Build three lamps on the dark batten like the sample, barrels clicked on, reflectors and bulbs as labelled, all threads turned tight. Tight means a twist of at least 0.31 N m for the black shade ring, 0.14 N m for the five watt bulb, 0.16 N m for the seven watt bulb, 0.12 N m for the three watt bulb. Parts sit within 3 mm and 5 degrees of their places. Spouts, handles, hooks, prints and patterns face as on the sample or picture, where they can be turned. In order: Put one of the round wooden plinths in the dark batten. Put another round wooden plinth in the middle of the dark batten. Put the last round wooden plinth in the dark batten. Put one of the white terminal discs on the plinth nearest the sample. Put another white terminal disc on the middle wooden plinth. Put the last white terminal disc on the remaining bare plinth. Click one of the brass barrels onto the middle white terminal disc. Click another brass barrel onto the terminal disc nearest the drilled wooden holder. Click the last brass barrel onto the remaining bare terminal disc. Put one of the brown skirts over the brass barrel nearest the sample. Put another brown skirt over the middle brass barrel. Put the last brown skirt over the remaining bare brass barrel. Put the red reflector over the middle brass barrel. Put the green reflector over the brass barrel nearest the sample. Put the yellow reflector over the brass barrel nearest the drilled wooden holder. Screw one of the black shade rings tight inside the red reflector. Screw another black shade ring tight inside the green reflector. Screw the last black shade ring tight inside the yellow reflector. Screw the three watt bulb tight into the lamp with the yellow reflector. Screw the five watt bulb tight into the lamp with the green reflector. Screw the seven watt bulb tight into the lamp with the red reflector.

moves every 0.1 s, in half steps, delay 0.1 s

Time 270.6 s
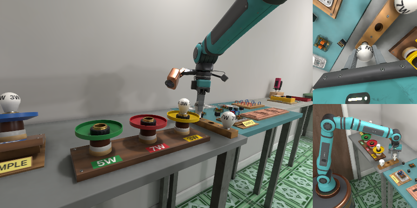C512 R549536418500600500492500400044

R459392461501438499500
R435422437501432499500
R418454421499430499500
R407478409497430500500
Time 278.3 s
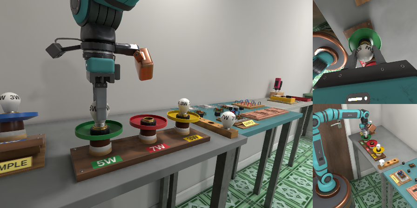C512 R468529342500600500464500593044

R503498500500546500500
R503498500500544500500
R503498500500544500500
R503498500500558500500
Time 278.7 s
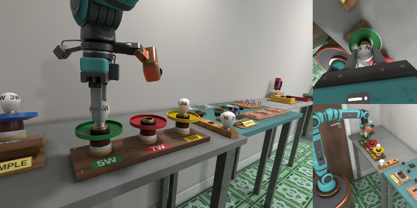C512 R468529342500600500492500600044

R503498500500586500500
R503498500500602500500
R503498500500588500500
R503498500500556500510
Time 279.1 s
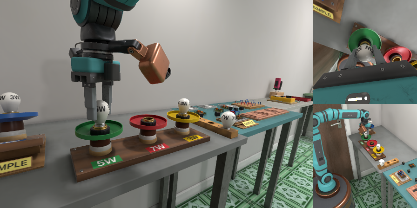C512 R468529342500600500544500590044

R503498500500526500500
hold
hold
hold
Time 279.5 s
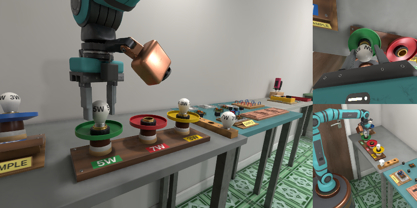C512 R468529342500600500554500584054

hold
R501498499500454500500
R501498499500410500500
R501498499500374500500
R501496499500368500500
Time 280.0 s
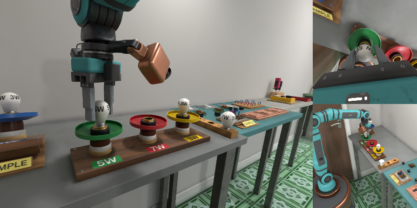C512 R468529342500600500524500597054

R501496499500366500500
R500496500500366500500
R500498500501366501500
R501498499501368501500
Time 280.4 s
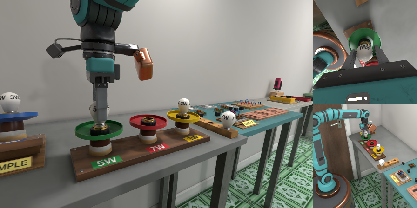C512 R468529342501600500438501578054

R503498497501368501500
R501498499500368500500
R501498499500366500500
R500498500500366500500
